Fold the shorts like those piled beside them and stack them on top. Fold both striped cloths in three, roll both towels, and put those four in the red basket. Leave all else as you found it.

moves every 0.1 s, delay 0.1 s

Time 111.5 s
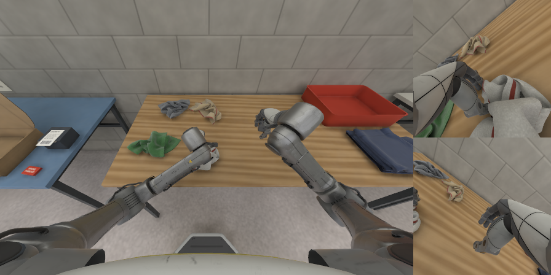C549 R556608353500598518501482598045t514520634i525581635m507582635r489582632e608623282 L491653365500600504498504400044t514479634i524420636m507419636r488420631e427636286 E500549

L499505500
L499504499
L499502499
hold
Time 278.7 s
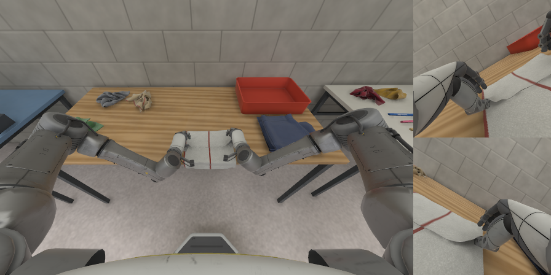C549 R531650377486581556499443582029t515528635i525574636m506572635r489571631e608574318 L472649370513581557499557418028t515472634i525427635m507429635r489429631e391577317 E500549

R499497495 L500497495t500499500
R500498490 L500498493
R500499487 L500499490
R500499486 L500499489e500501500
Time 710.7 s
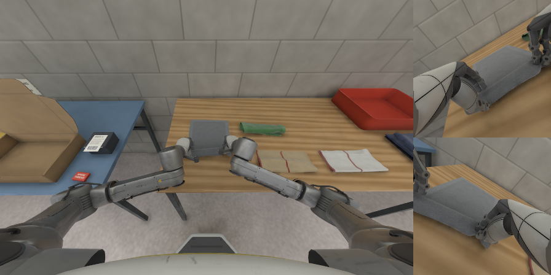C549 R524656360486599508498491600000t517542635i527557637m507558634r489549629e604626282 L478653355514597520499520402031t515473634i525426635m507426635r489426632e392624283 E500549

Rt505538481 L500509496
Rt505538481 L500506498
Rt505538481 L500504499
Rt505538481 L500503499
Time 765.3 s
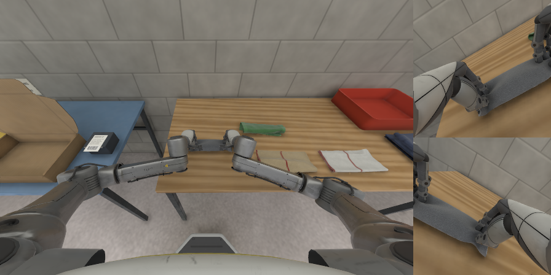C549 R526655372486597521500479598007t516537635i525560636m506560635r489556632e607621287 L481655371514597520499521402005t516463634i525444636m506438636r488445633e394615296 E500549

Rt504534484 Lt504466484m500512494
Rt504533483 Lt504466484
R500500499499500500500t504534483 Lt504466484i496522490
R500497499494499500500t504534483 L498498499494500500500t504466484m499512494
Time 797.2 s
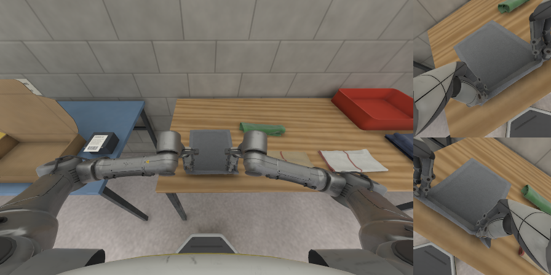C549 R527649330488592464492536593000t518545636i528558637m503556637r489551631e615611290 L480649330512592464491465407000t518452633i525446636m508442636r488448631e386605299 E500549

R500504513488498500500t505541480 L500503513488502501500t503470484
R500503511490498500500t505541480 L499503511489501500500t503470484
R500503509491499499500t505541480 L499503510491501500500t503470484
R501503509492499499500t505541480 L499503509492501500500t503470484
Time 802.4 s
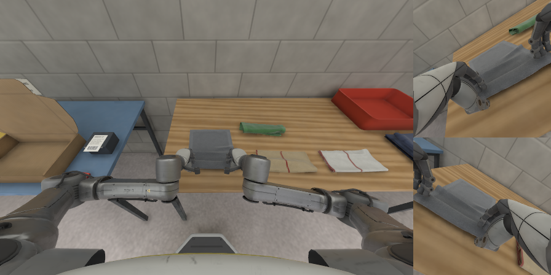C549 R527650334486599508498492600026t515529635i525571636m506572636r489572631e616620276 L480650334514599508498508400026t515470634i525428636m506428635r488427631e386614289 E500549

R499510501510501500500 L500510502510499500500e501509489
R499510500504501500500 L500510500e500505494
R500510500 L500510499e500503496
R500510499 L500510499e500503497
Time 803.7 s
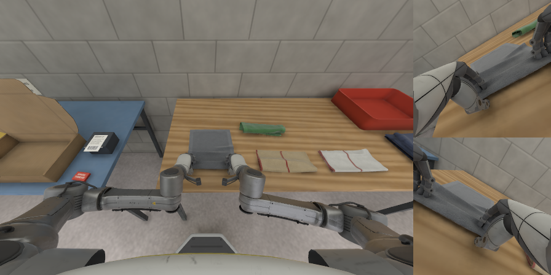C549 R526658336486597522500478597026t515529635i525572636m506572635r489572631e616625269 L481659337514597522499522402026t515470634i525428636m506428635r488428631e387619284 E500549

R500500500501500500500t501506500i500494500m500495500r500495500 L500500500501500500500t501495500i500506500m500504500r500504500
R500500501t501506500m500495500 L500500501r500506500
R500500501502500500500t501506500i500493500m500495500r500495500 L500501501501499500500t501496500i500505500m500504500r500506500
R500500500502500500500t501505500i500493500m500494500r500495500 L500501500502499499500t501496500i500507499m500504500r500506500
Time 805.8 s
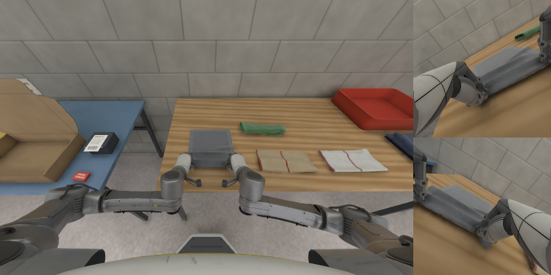C549 R526658338485595529501471596000t519551632i526556636m507552632r489553632e616626267 L481658339514595529501529404000t518452633i526446636m506450631r488448632e387621282 E500549

R501501499499501500500t503528485 L500500500499500500500t503470484
R501497499495500499500t503528485e501494510 L500496499495501500500t503470484
R501493499490499499500t503528484 L499492497490502500500t503470484
R501490499487498500500t503528484 L499490497487502500500t503471484e497485516
R500488497486498500500t503528484 L499489496486502501500t503471484
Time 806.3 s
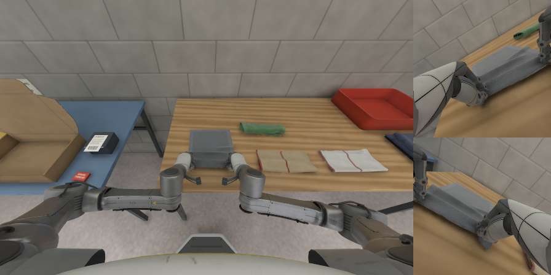C549 R527657338486596522500477597000t519551632i526556636m507552632r489552632e616624270 L480657338515596522499523403000t518451633i526445636m506451631r488448632e386619284 E500549

R500488496485498499500t503528484m499496498 L500488495485502501500t503471484
R500489494484498499500t503528485 L500489493485502501500t503471484
R500490494484498499500t503528485e502484522 L500490493484502501500t503471484
R500490493484498500500t503528484e501484522 L499491493484502501500t503471484
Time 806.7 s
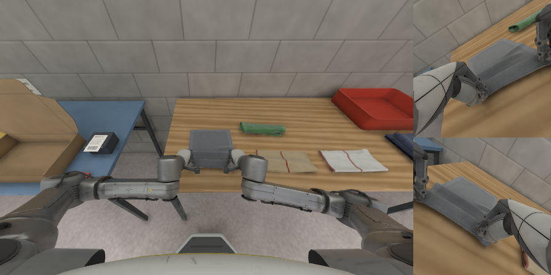C549 R527653335486599501497498600000t519551632i526556636m506551632r489551632e616619278 L480653335514599501497502400000t518451633i526445636m506451631r488448632e386613290 E500549

R501490494484498500500t503528484e501484521 L499490494484502501500t503471485i494521490r500498500
R500491494485497499500t505522488i495482491m500498499r500504500 L500491494485502500500t503471485i494519490r500497500
R500494496491498499500t503515492i496487494m500500501 L500494496490502500500t504479490i496515493m500499501
Rt502507496i498491496m500502501 L500497498t503487494i497510495m500497502
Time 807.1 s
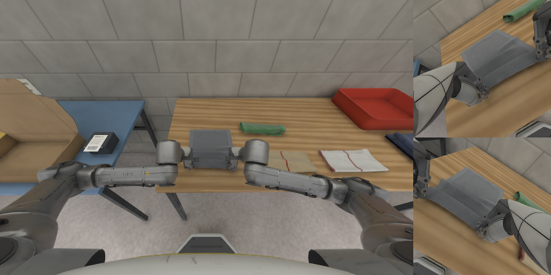C549 R527649332487597479494521598000t519551632i526557637m506551632r489552632e617613286 L480649332513597479494480402000t518451633i526445636m506451631r488447632e386607296 E500549

R500499498499500500500t500498499i501495498m500504502 Lt501497498i496505498m500495503
Rt499496500i500497499m500504502 Lt499504500i497500500m500494503
Rt499496500 L500500499
Ri499498500
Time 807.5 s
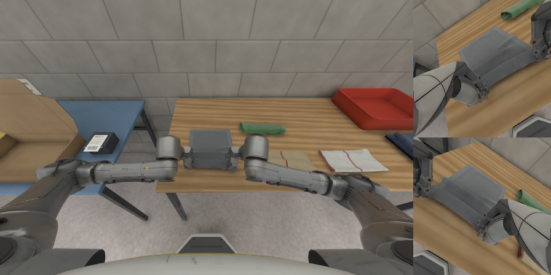C549 R527649331487596475493524597000t518548632i526557636m506554634r489555632e617612287 L480649331513596475493476403000t518452632i526443636m506448632r488445632e386606297 E500549

Rt500499500
L500500499
R499500500t502512495i498492496m500497498
Rt505524489i496485493m500493496
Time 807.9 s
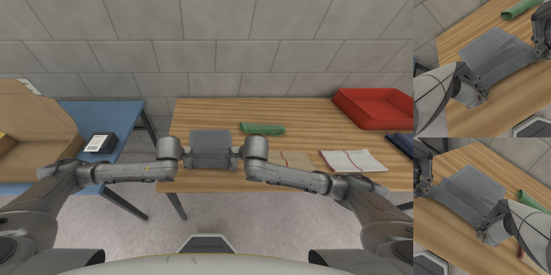C549 R527649331487596475493524597000t518545632i526556636m506556635r489555632e617612287 L480649331513596475493476403000t518455633i526444636m506443635r488445632e386606297 E500549

Rt506526487i496484492m500492496 L499500500
Rt503516493i497489495m500496498 Li499502499
Rt501505497i496494498m500501500
R500500499503501500500t500499499i495498499m500503501r500502500 L501500500503499500500t500501500i499500500m500499500r500498500
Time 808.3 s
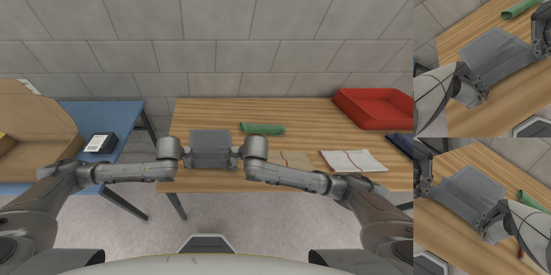C549 R527649332487596475493524597000t519554629i530554635m506551633r489555632e616612287 L480649332513596475493476403000t518455633i526444636m506443635r488445632e386606297 E500549

R499501501507501500500t498488502i499504501m500509502r500509500 L502501501507499500500t499508501i501492501m500492501r500491500
R498501502510501500500t496476503i502516502m501519503r500518501 L502501502510499500500t497516501i501484501m500486501r500483501
R499502502512501501500t495473503i502518502m500516502r500513500 L501501503512498499500t497517501i501482500m500487500r501487500
R500503502512502501500t497482501i501516500m500513500r500509499 L500503504512498499500i499487499m500490500r501491499e499507492
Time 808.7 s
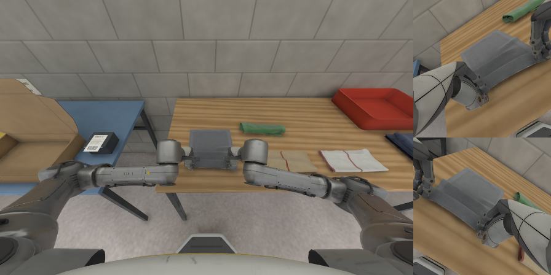C549 R526649333487598483495516599003t517542631i528562637m506561635r489564632e616614285 L480650333513598483494484401009t517462634i526437636m506436635r488437632e386608296 E500549

R501503502512502500500t499493501i498507499m500506500r500505499 L500504504511498500500i499495499r500494499
R500504502511502500500i497502499 L500504504511499500500
R500505502511502500500t500501501i498500499 L500504503512499499500t500499500i499501500
R499504502512501501500i499499499 L499504503512498499500t500499500
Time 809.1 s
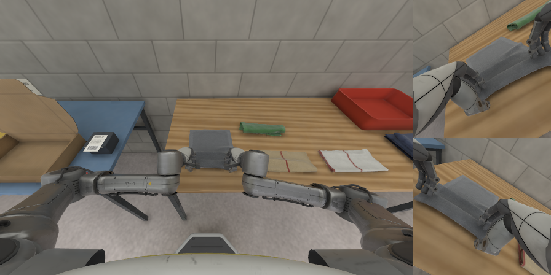C549 R527651335486599500497500600034t514524633i527576637m506574635r489574631e616618280 L481651336514599500496500400032t515474634i526425635m506426635r489426631e386612292 E500549

R499504502512501501500 L500504504511498499500
R500506502509501500500t500501500i499499500 L500506503509499500500
R500509501 L500508502
R500510500e500501497 L500510500
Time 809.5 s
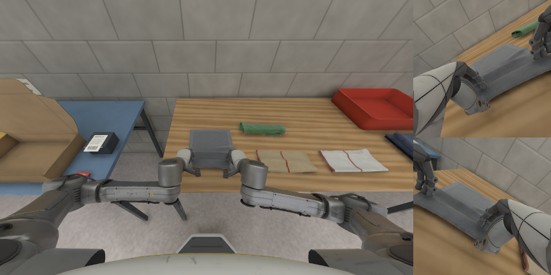C549 R526653337486598515499484599033t514526634i526575636m506574635r489575631e616622274 L480653338514598515498516401031t515473634i525426636m506426635r488425631e386616288 E500549

R500509499t500501501i500499499e501500498 L500510499
R501508499e501501497 L500508499
R500506499e500501498 L500506499
R499505499t500501500e500501499 L499505499
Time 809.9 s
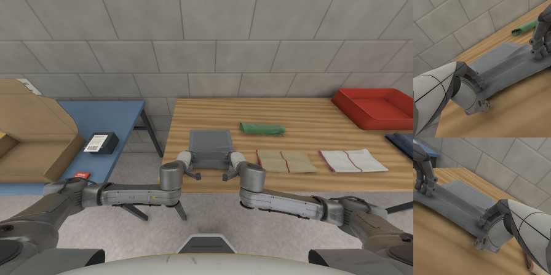C549 R527657337486598516499483599031t515526634i525574635m506574635r489575631e616623272 L481657338514598516498517401031t515473634i525426636m506426635r488425631e387618286 E500549

R499504499e500501499 L499505499
R500504499e500501499 L499505499i500499500r500501500
Ri499500500
hold
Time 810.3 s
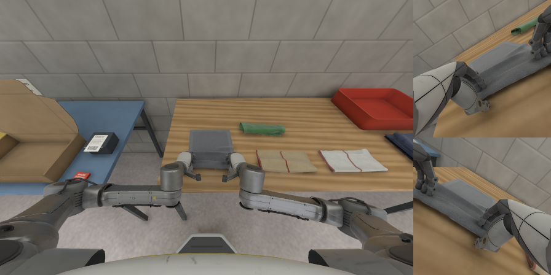C549 R526659337486598517499483599031t515527634i525574635m506574635r489575631e616623272 L481659339514598517498517402030t515473634i525426635m506426635r488425631e387618286 E500549

hold
R500501500501501500500t501504500i500497500m500497500r500497500 L499502499501499500500t500497500i500503500m500503500r500503500
R500501500503501500500t501505500i500496500m500495500r500496500 L499502500502499500500t501496500i500505500m500504500r500505500
R500502500503500500500t501505500r500496500 L499503500503499500500t501496500m500504500r500505500
R500502499503500501500t501504500i500496500m500495500r500495500 L499503499503499500500t501496500i500505500m500504500r500505500
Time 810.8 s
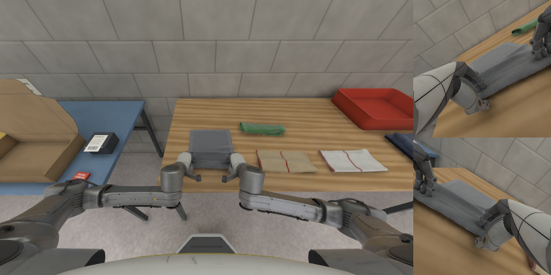C549 R526659337486597519500481598026t515530634i525572635m507572635r489573631e616624271 L481659339514597519499519402026t515470634i525429635m507427635r489427631e387619285 E500549

R500501499503501501500t501504500i500496500m500495500 L499502499503499500500i500505500m500504500r500505500
R500501499503501500500t501504500i500496500m500495500r500495500 L499502499502500500500t500497500i500505500m500504500r500506500
R500502499503501500500t501504500i500496500m500495500r500495500 L499502499503500500500t500497501i500506500m500504501r500506500
R500502499503500500500t501504500i500496500m500495500r500495500 L499502499503499500500t501497500i500506499m500504500r500506499e499500499
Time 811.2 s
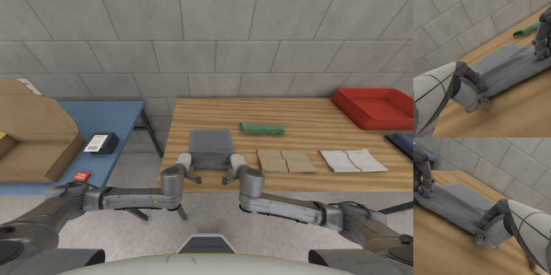C549 R526659338486596524500476597016t516535634i525567635m507568635r489568631e616625269 L481659339514596524499524403018t516467634i525434636m507431635r489432632e387620284 E500549

R500501499503500500500t501504500i500495500m500494500r500495500 L499502499503499500500t501496500i500507499m500505500r500507499
R500501499503501500500t501505500i500495500m500499500r500494500 L499502499503499500500t501494500i500507500m500506500r500507499
Rt501506500i500494500r500494500
Rt501507499i500494499r500494499 Lt501495500i499507500m499506500r500506500
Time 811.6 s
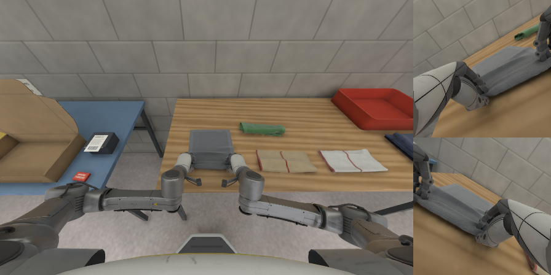C549 R526659338486595529501471596011t516537635i525563636m507565636r489563632e615626267 L481659340514595529500529404010t516463635i525439636m507435636r489438632e387620283 E500549

Rt501508499i500493499r500493499 Lt501493499i499508498m499501499r500506500
Rt501507499i500493499r500493499 L500503499t501493499i499508498r500506500
Rt501504499i499497499m500499500r500496499 Lt501496499i499505499m500503499r500506499
Rt502517494i498490496m499494498r500495498 L499503499t502484494i497511496m500507498
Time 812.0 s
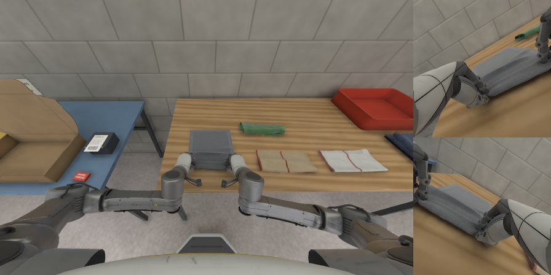C549 R526659338486595529501471596006t517540636i526560636m507565635r489559633e615626267 L481659340514594530500530405006t517461635i526442637m507436636r488443633e387621283 E500549

Rt504530487i496483493m499490497r500494497 Lt504471487i495518492m499511496r500507497
Rt505538481i495477490m499488495r500493497 Lt505462481i494523489m499513494r501508496
Rt505537481i495478490 Lt505462482m499511495
Rt505537482r500496498 Lt505463482
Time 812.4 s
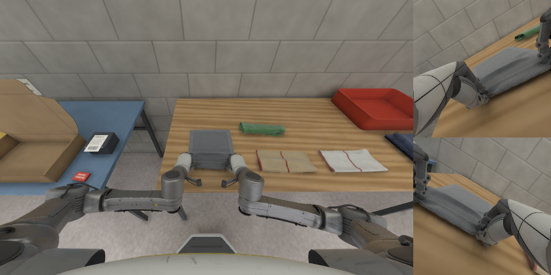C549 R526659338486595529501471596002t517542635i525559636m506563635r489556631e615626267 L481659340514594530500530405003t517460635i522444636m506440635r488448631e387621283 E500549

Rt505536481r500496498 Lt505464482r500502499
Rt505536481 Lt505464482
R500501499499500500500t505536481 L498502499498500500500t505464483i494522490
R501497499495499500500t505536481 L498498499494501500500t505464483
R501492499490499500500t505536482 L498493498489501500500t505464482
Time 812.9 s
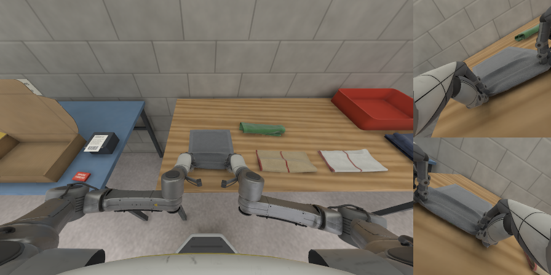C549 R526659338486595529501471596001t517543635i527558636m506563635r489555631e615626267 L481659340514595529500529404001t517459634i526444636m506440635r489450630e387620283 E500549

R501489500486499500500t505536482r500497499e503487523 L498489498487501501500t505464482i494523489
R501487499486498499500t505536482e503485526 L499487497486502501500t505464482m500510496
R501487498485498499500t505536481e503484525 L499488496485502501500t505464482
R501489496483498499500t505536481 L499490494483502501500t505464482
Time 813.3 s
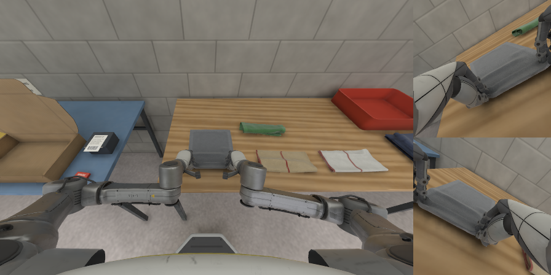C549 R527655337486598513499487599001t517543635i527558636m506562635r489553630e616621274 L480655338514598513498513401000t517459635i526444636m506441634r489451629e386616288 E500549

R501490495482497499500t505536482r500499499 L499490494482502501500t505463482
R500491495482497499500t505536482 L499491494482503501500t505463482e499480519
R501491496482497499500t505536482r500499500 L499491494482503501500t505463482e499479519
R501491496483498499500t505536482 L499492494484502501500t505463482e500482517
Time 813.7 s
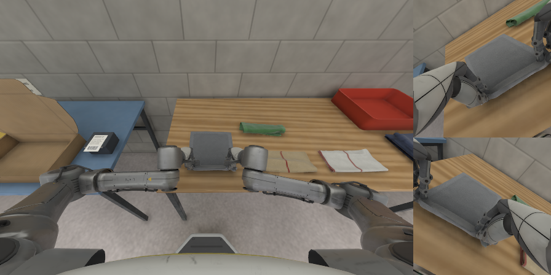C549 R527651335486598488495512599001t517543635i527558636m506562635r489552629e616615283 L480652335514598488495488401000t517459635i526444636m506442635r489451629e386609295 E500549

R501494497489499499500t505536481 L499494496489501500500t505463482m500509496e501489511
R501497498496499500500t505536481r500499500 Lt505463482
Rt505536481 Lt505463482
Rt505536481 L499499499t505463482
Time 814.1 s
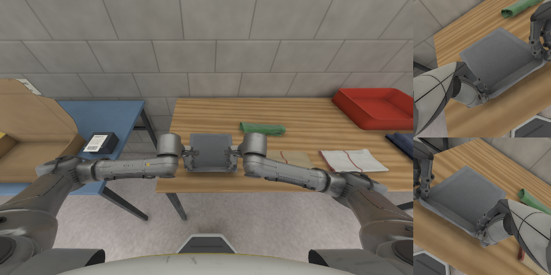C549 R527649333487595472493527596001t517543635i527558636m506562634r489552630e616611288 L480649332513595472493473404000t517459635i526444636m506442634r489451629e386605299 E500549

Rt505536481r500499500 Lt505463482
Rt505536481 Lt505463482
R500500501499500499500t505536481 L499500501500501501500t505463482
R500501505494500499500t505536481 L499501505495501501500t505463482
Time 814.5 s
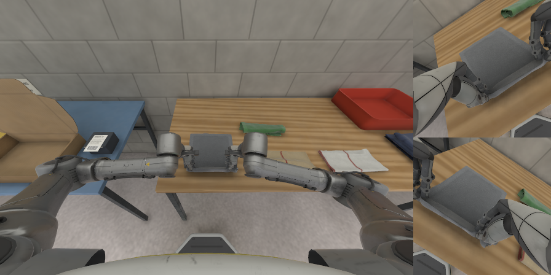C549 R527649333487595472493527596001t517543635i527558636m506562634r489551630e616611289 L480649333513595472493473404000t517458635i526444636m506442635r489451629e386604299 E500549

R501502510489499499500t505536481 L499502510489502501500t505463482
R501502514487498500500t505536481 L499503513486502501500t505463482
R501502514486498500500t505536481 L499502514486502501500t505463482
R501503512488498499500t505536481 L500503512488501500500t505463482
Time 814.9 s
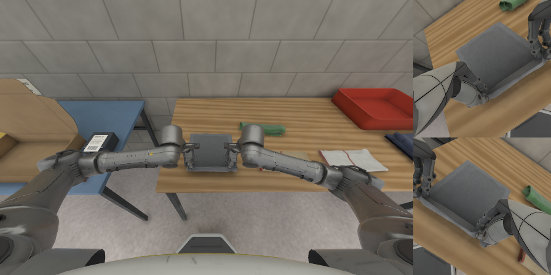C549 R527649336488591460492539591001t517543635i527558636m506561634r489551630e614609294 L480650335511591460491460409000t517458635i526444636m506442635r489451629e388601303 E500549

R501503510490499499500t505536482 L499503510490501500500t505463481
R501504510492499500500t505537482 L499503510492501500500t505463481
R501504510492499500500t505537482 L499503510492501500500t505463482
R501504510492499499500t505537482 L499505510491502501500t505463482
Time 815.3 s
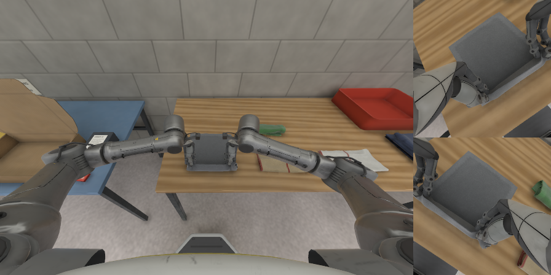C549 R527651339490583446490553584000t517543635i527558636m506561634r489550630e611606299 L480651339510583446490447416000t517458635i526444636m506442634r489451629e391599307 E500549

R501504510492499499500t505537481r500499500 L499505510492502501500t505463482
R501505509492499500500t505537481 L499505509493501501500t505463481
R501506508492499500500t505537481 L499505508493501500500t505463481
R501506508493499499500t505537481r500501500 L499506508493501500500t505463481
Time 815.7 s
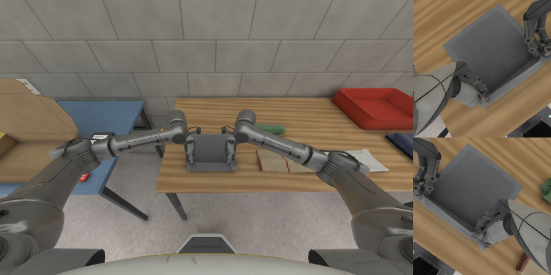C549 R527652343491576436489563576000t517543635i527558636m506561634r489550630e607605303 L480653342508576436488437423000t517458635i526444636m506442634r489451629e395597310 E500549

R501506508494499499500t505537481 L498507508493501501500t505463482
R501506508494499499500t505537481 L498507508493501501500t505463482
R501506507494499500500t505537481r500499500 L499506507494501501500t505463481
R501504505496499500500t505537481 L499504505497500500500t505463481
